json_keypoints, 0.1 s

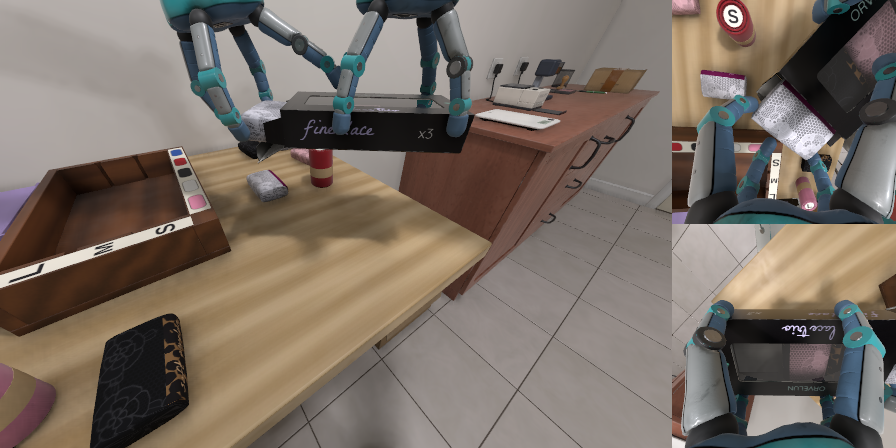R 432 -45 161, 1 0 -100, 71 70 1, 126, tips 0 -72 122, 72 0 122, 0 72 122, -72 0 122. L 431 103 156, 1 -19 -98, -1 -98 19, 105, tips 0 96 106, 45 0 125, 0 -22 123, -47 0 125. Base. Camera 163 3 214, 78 3 -62, 4 -100 0
{"right": {"points": [430.2, -45.6, 280.6, 379.8, -96.6, 159.8, 483.6, 6.2, 161.4], "thumb": [0.0, -72.2, 122.3], "index": [72.4, 0.0, 122.0], "middle": [0.0, 72.4, 122.0], "ring": [-72.3, 0.0, 122.1]}, "left": {"points": [429.7, 126.2, 273.8, 430.3, 42.3, 167.8, 431.7, 164.6, 144.2], "thumb": [0.0, 96.5, 106.4], "index": [45.0, 0.0, 124.9], "middle": [0.0, -21.5, 123.2], "ring": [-46.7, 0.0, 124.7]}, "base": [0.0, 0.0, 0.000]}

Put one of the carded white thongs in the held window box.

{"right": {"points": [430.1, -45.9, 280.8, 383.2, -93.3, 160.0, 480.0, 2.6, 161.6], "thumb": [-1.0, -57.2, 126.3], "index": [54.2, -4.0, 127.0], "middle": [-3.0, 52.4, 127.0], "ring": [-53.3, -4.0, 127.1]}, "left": {"points": [430.9, 120.5, 272.9, 431.7, 36.4, 167.0, 433.0, 158.9, 143.2], "thumb": [0.0, 98.5, 104.6], "index": [38.1, 0.0, 124.4], "middle": [0.0, -21.3, 123.2], "ring": [-40.4, 0.0, 124.7]}}
